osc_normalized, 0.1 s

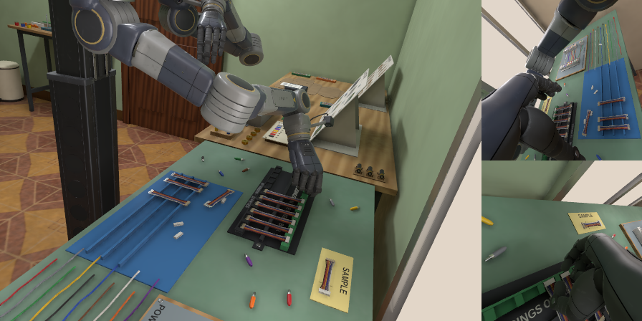R 556 -90 44, 1 -2 -100, 49 -87 2, 7, tips 17 31 106, 18 63 108, 7 43 74, -10 40 66, -22 39 59. L 223 21 319, 6 -25 -97, -23 94 -26, 96, tips 15 12 123, 21 -106 124, 4 -106 125, -13 -107 122, -28 -104 102. Base. Camera 474 -884 490, -11 89 -44, 98 18 12

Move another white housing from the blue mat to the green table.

[0.039, -0.014, 0.001, -0.001, 0.001, 0.281, 0.86, 0.000, 0.000, 0.000, 0.000, 0.000, 0.000, 0.000, 0.000, 0.000, 0.000, 0.000, 0.000, 0.000, 0.000, 0.000, 0.000, 0.000, 0.000, 0.000, 0.000, 0.000, -1.00, 0.000, 0.000, 0.000, 0.000, 0.000, 0.000, 0.000, 0.000, 0.000, 0.000, 0.000, 0.000, 0.000, 0.000, 0.000, 0.000, 0.000, 0.000]
